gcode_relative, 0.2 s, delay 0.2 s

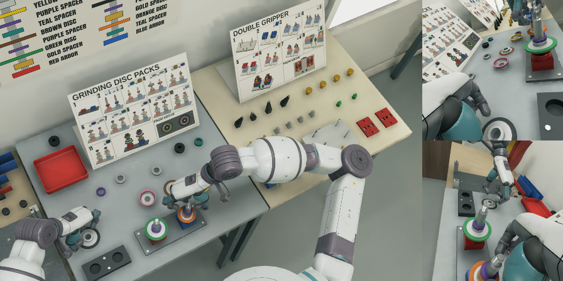R 566 -58 104, -20 2 -98, 52 85 -9, 26, tips 24 26 133, 25 91 136, 9 54 93. L 657 250 34, -15 -9 -98, -50 87 0, 25, tips 24 -26 133, 25 -90 136, 9 -54 93. Base. Camera 86 334 1676, 36 -33 -87, -50 -86 11

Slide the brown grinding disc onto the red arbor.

T1 G91 G1 X38.9 Y-7.5 Z-18.5 A0.9 B-1.0 C-5.2 S26.1
